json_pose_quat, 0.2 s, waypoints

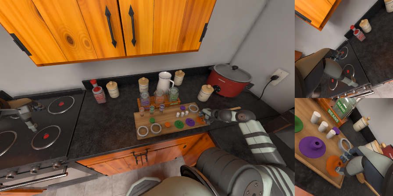R 311 -560 37, 1 0 -100, 95 -31 0, 23, tips 13 22 105, 20 58 105, 5 57 106, -8 34 55. L 472 230 351, 0 0 -100, -100 0 0, 81, tips 13 10 103, 18 -89 104, 3 -89 105, -11 -90 102. Base. Camera 124 -36 668, 62 -29 -73, -43 -90 0
{"right": {"position": [0.311, -0.560, 0.037], "rotation": [0.001, 0.808, 0.589, 0.003], "gripper": 0.023, "thumb": [0.013, 0.022, 0.105], "index": [0.020, 0.058, 0.105], "middle": [0.005, 0.057, 0.106], "ring": [-0.008, 0.034, 0.055]}, "left": {"position": [0.472, 0.230, 0.351], "rotation": [0.000, -0.707, 0.707, 0.001], "gripper": 0.081, "thumb": [0.013, 0.010, 0.103], "index": [0.018, -0.089, 0.104], "middle": [0.003, -0.089, 0.105], "ring": [-0.011, -0.090, 0.102]}, "base": [0.000, 0.000, 0.000]}

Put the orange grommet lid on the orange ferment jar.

{"right": {"position": [0.312, -0.559, 0.030], "gripper": 0.014, "thumb": [0.013, 0.026, 0.105], "index": [0.020, 0.053, 0.105], "middle": [0.005, 0.051, 0.106]}, "left": {"position": [0.471, 0.230, 0.351]}}
